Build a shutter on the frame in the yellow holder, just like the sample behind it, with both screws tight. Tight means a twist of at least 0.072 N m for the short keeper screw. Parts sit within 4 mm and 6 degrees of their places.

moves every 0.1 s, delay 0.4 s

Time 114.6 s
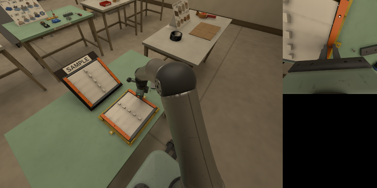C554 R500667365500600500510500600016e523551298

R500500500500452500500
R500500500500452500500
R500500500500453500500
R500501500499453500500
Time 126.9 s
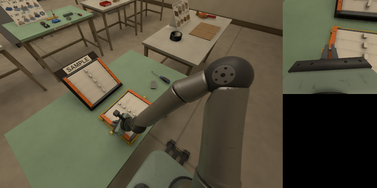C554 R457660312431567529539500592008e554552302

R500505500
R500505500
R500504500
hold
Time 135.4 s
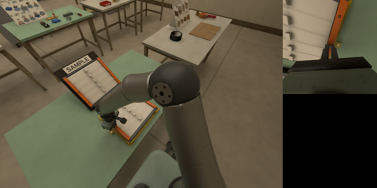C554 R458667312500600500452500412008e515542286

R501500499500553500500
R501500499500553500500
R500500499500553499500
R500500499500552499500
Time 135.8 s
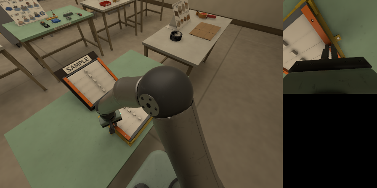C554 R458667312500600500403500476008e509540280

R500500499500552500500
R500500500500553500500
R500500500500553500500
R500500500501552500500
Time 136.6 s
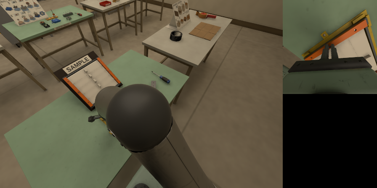C554 R459667312500600500483500599008e497540267

R500500500500530499500
hold
hold
R500500501500500500514
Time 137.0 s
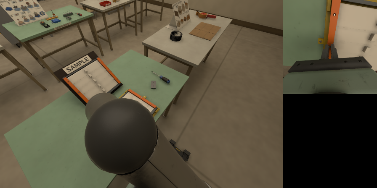C554 R459667311500600500559500581008e491541261

R500500501500500500508
hold
hold
R500500499500496500500
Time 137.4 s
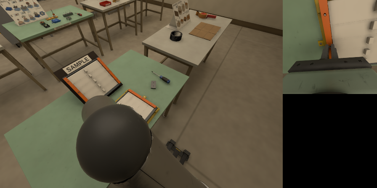C554 R459667311501600499566500575012e491541261

R500500499500477500500
R500500500500457500500
R500500501500449501500
R500500500500447501500
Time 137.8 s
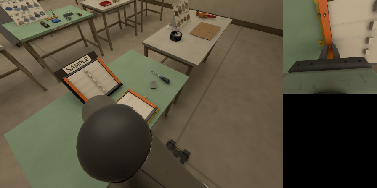C554 R459667311501600499564500577016e491541261

R500500500500447500500
R500500500500447500500
R500500500499448500500
R500500500499448500500
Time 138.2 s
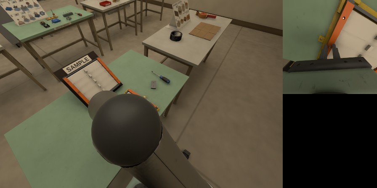C554 R459667312500600500506500600016e495540265

R500500500500447500500
R500500500500447500500
R500500500500448500500
R500500500499448500500
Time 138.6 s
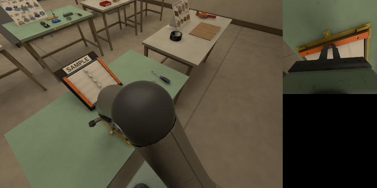C554 R458667311500600500424501565016e502539272

R500500500499447500500
R500500501500447500500
R500500500500448500500
R500500499499448500500
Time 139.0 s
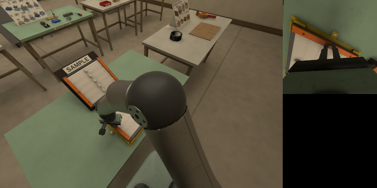C554 R459667311500600500400501499016e506540277

R500500500499447500500
R500500500500447500500
R500500500500448501500
R500500500500448500500
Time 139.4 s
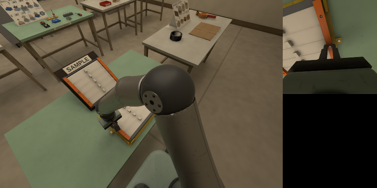C554 R458667312501600500433500426016e512541283

R500500500500447500500
R500500500500447500500
R501500501500447500500
R500501500499447500500
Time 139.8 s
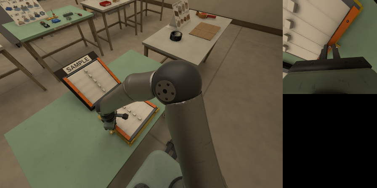C554 R458667312500600500519500402016e519545291

R499501500499448500500
R500500500500448500500
R501500499500447500500
R500500500500451500500
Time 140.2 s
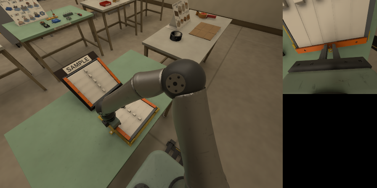C554 R459667312500600500579500439016e524548296

R500500500500470501500
R500500500
R500500500500499500500
hold
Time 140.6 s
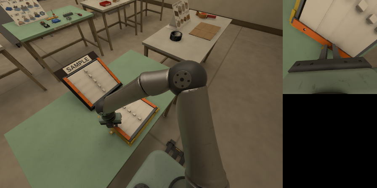C554 R458667312501600500597499524016e531555304

R500500500500500500484
hold
hold
hold
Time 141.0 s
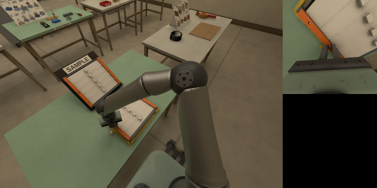C554 R459667312500600500595500533016e532556304

R500500500500504500500
R500500500500523500500
R500500500500543500500
R500500500500552500500
R500500500500553499500
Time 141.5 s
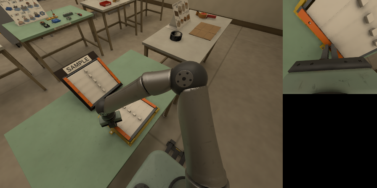C554 R458667312500600500595500532008e532556304

R500500500500553499500
R500500500500553500500
R500500500500552500500
R500500500500552499500e488492488
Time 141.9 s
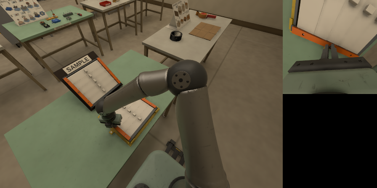C554 R458667312500600500597500478008e528551300

R500500500501553499500
R500500500501553500500
R500500500500553500500
R500500500500553500500
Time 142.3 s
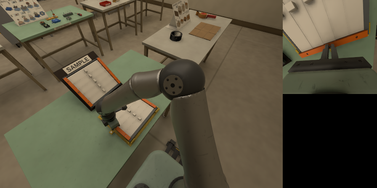C554 R458667312500600499541499409008e521546292

R500500500500552500500
R500500500500552500500
R500500500500553500500
R500500500500553499500
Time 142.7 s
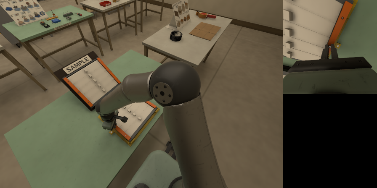C554 R458667311500600500460500408008e514542286

R500500500500552499500
R500500500501552500500
R500500500501553500500
R500500500500553500500
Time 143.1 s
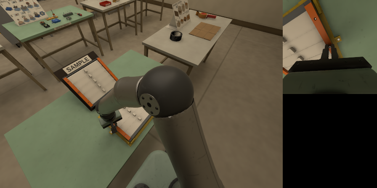C554 R458667312500600500410500457008e510541281

R500500500500553500500
R500500500500552500500
R500500500500552499500
R500500500500553499500
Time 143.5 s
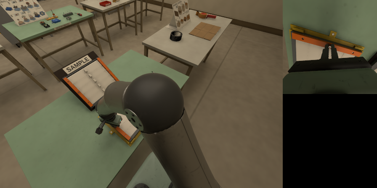C554 R458667312500600500407500537008e504540275

R500500500501553500500
R500500500501552500500
R500500500500552500500
R500500500500549500500
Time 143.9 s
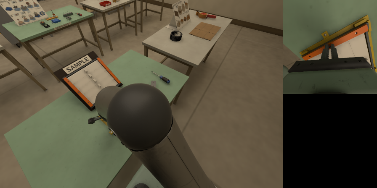C554 R458667311500600499463501593008e498540269

R500500500500530499500
R500500500500510499500
hold
hold
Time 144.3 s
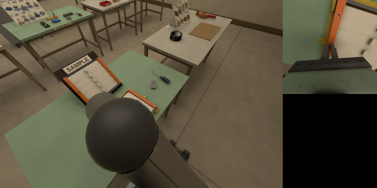C554 R458667312500600500543500590008e492540263

R500500500500499500514
R500500500500499500508
hold
hold
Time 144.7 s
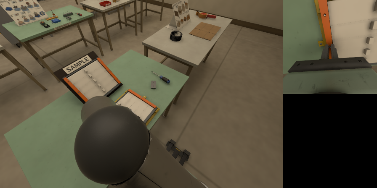C554 R458667312501600499566500575008e490541260

R500500500500497500500
R501500500500478500500
R501500500500457500500
R500500500500448501500
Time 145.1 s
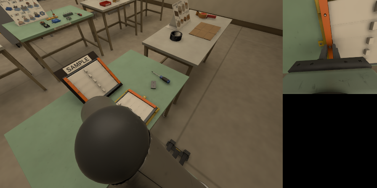C554 R458667312501600499566500576016e490541260

R499500500500447501500
R500500500500447500500
R500500500500447500500
R500500500500448500500
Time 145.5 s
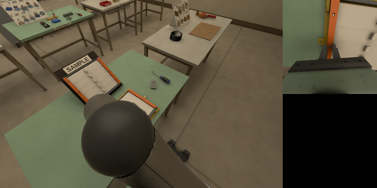C554 R459667312501600500536500593016e492541263

R500500500499448500500
R500500500499447500500
R500500501500447500500
R500500500500448500500
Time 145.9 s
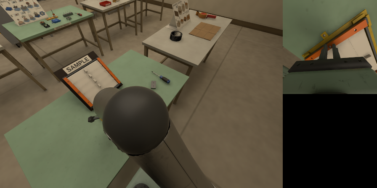C554 R458667311500600500456500590016e499539269

R500500500500448500500
R500500500499447500500
R500500500499447500500
R500500500500448500500
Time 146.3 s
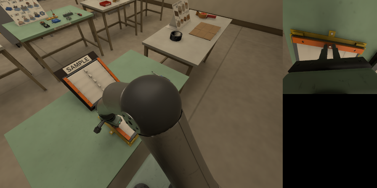C554 R458667312500600500402500519016e506540276

R501500500500448500500
R500500500500447500500
R500500500500447500500
R500500500499447500500
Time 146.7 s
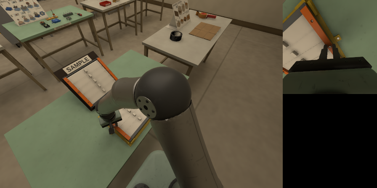C554 R458667312500600500419500441016e511541283

R500500500499448500500e516510518
R500500500500448500500
R500501499500447500500
R500500500500447500500
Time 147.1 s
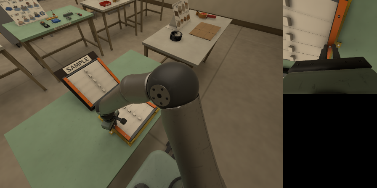C554 R458667312500600500489500401016e518544289

R501500501500448500500
R500500500500447500500
R500501500499447500500
R500501500499448500500
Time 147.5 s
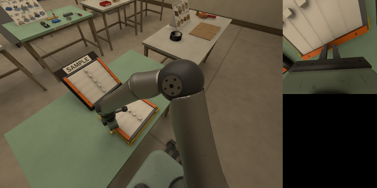C554 R458667311501600500565499424016e524548296

R500500500500451501500
R500500500500470501500
R500500500500490500500
hold
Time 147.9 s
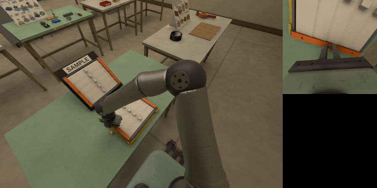C554 R459667312501600500599499486016e529553301

hold
R500500500500501500484
hold
hold
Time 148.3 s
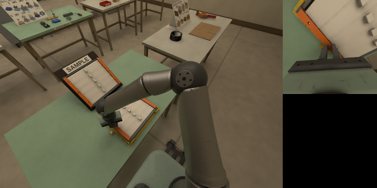C554 R458667312500600500594500533016e532556305

hold
R500500500500504500500
R500500500500523500500
R500500500500543500500
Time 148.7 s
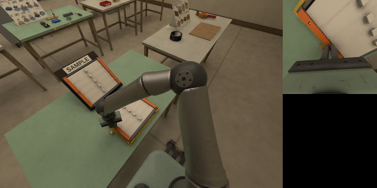C554 R458667312500600500595500532008e532556305

R500500500500551500500
R500500500500552500500
R500500500500552499500
R500500500500553499500
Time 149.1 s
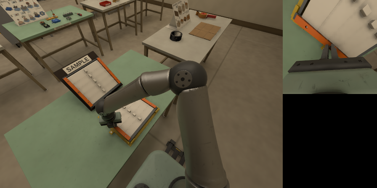C554 R458667312500600500600500498008e529553302

R500500500500553500500e488490487
R500500500501553500500
R500500500500553499500
R500500500500552500500
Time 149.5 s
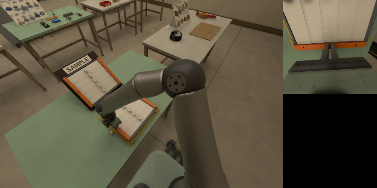C554 R458667312500600500567499425008e523548295

R500500500500552500500
R500500500500553499500
R500500500500553499500
R500500500501553500500
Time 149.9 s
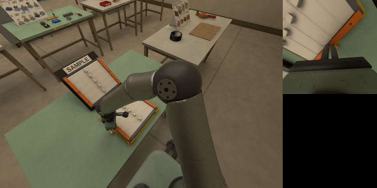C554 R458667312500600500491500400008e518544289

R500500500501553500500
R500500500500553500500
R500500500500552500500
R500500500500552499500
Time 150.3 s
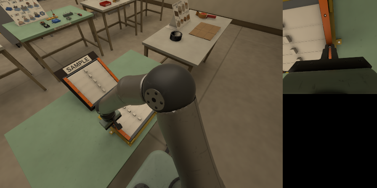C554 R458667311500600499427500431008e513542284

R500500500500552499500
R500500500500553500500
R500500500501553500500
R501500500501552499500
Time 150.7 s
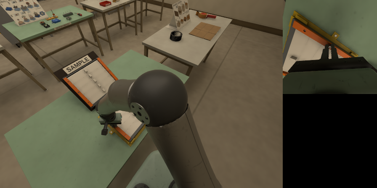C554 R458667311500600500400500507008e507540278

R501500500500552500500
R501500500500553500500
R501500500500553499500
R500500500500553499500
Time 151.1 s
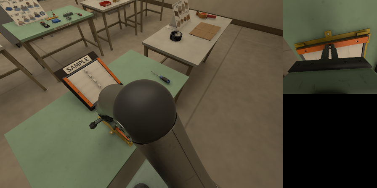C554 R458667312500600500445500584008e499540270

R500500500500553499500
R500500500501548500500
R500500500501530500500
hold
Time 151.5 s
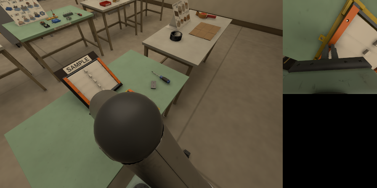C554 R458667312500600499525501597008e494540264

hold
hold
R500500500500500500514
R500500500500500500508
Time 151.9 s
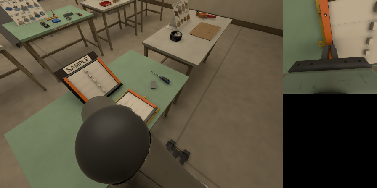C554 R458668312500600500566500575008e490541260

hold
hold
R500500500500488500500
R500500500500466500500
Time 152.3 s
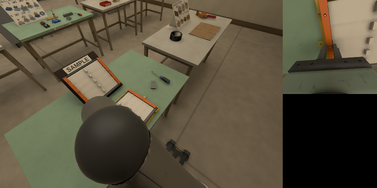C554 R458667312500600500566500575016e490541260

R501500500500451500500
R501500500500447500500
R500500500500447500500
R500499500500448500500
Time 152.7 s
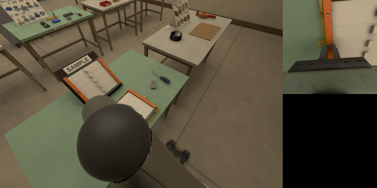C554 R458668312500600500545500589016e492541262

R500499500500447500500
R500500500499447500500
R500501500499448500500
R500500500500448500500
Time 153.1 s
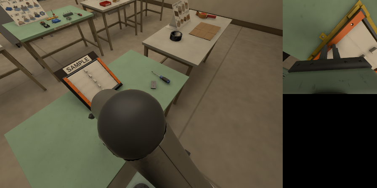C554 R459667311500600500466500594016e498540268

R500500500500447500500
R500500500500447500500e516503517
R500500501500448500500
R500500500499448500500
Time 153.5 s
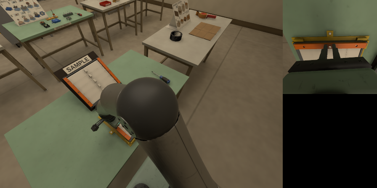C554 R459667311500600500408500539016e503540274

R500500500499447500500
R500500500500447500500
R500500500500448500500
R500500500500447500500
